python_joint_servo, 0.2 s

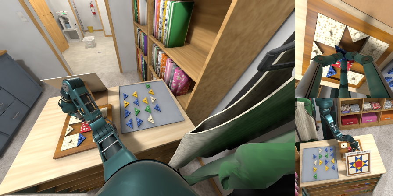R joints -40 52 85 34 -109 142, 452 387 913, 0 -1 -100, 12 -99 1, 9, tips 0 -12 152, 11 7 152, -11 6 152. Torso joints 525. Base. Camera 110 -1 1421, 69 -1 -72, -2 -100 0
arm.servo_j([-0.697, 0.911, 1.476, 0.599, -1.899, 2.487])
arm.gripper.move(0.009)
arm.move_thumb(0.000, -0.012, 0.152)
arm.move_index(0.011, 0.007, 0.152)
arm.move_middle(-0.011, 0.006, 0.152)
torso.move(0.525)
base.move(0.000, 0.000, 0.000)

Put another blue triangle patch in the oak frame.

arm.servo_j([-0.774, 0.950, 1.361, 0.627, -1.859, 2.397])
arm.gripper.move(0.000)
arm.move_thumb(0.000, -0.002, 0.146)
arm.move_index(-0.002, -0.002, 0.143)
arm.move_middle(0.003, -0.002, 0.143)
